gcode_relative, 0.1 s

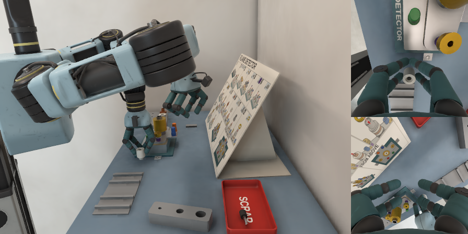R 430 -167 166, 0 0 -100, -94 -34 0, 27, tips 19 -22 110, 19 22 109, -19 22 109, -19 -22 109. L 320 -35 48, 1 1 -100, 87 -49 0, 0, tips 19 6 130, 19 -8 130, -19 -20 131, -19 19 131. Base. Camera 82 -861 423, 39 87 -31, 90 -43 -8

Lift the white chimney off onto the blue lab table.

T1 G91 G1 X0.0 Y0.0 Z0.0 A0.0 B0.0 C0.0 S26.9
T2 G91 G1 X0.6 Y-0.6 Z-2.8 A0.0 B0.0 C0.0 S0.2
